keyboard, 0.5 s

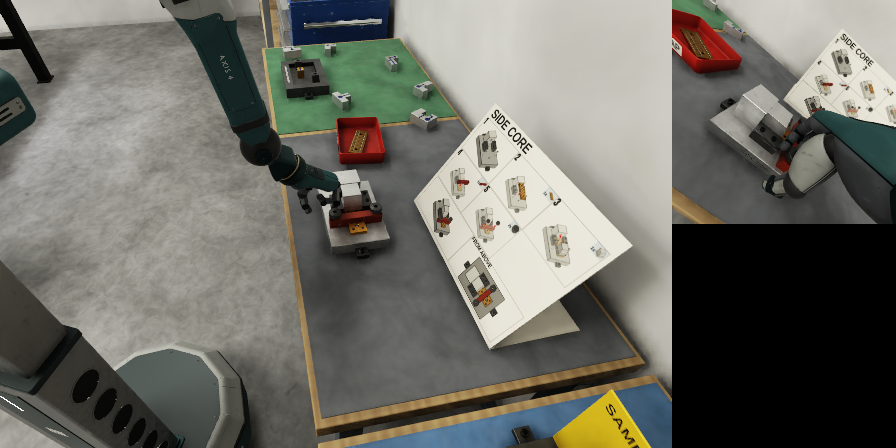R -34 637 668, -1 100 7, 98 0 18, 28, tips 15 17 124, 16 77 125, 6 43 74. Base. Camera 710, 0 72 69, 100 0 0

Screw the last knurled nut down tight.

> d28 f1 s15 k4 q4 l1 index -1 -1 -1
